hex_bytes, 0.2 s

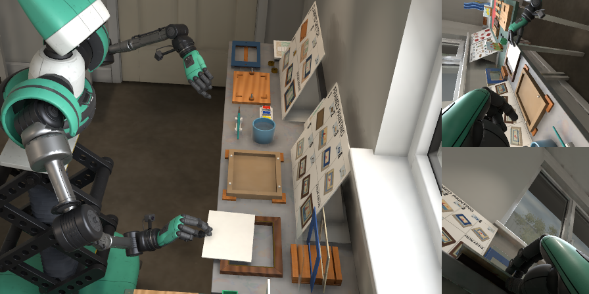R 13 1300 1274, 97 21 -10, 21 -98 -2, 0, tips 15 41 125, 23 55 125, 6 54 126, -10 43 56, -22 42 51. L 6 1140 1774, 65 76 -3, 4 1 100, 26, tips 15 -18 124, 15 -75 125, 6 -43 74, -10 -40 66, -22 -39 60. Base. Camera 1316, 3 61 79, 100 -4 0

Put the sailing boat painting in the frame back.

7FE819803819800804FFF800800800800800800800800800800800800800800800800800800800800800BA2800800800800800800800800800800800800800800800800800800
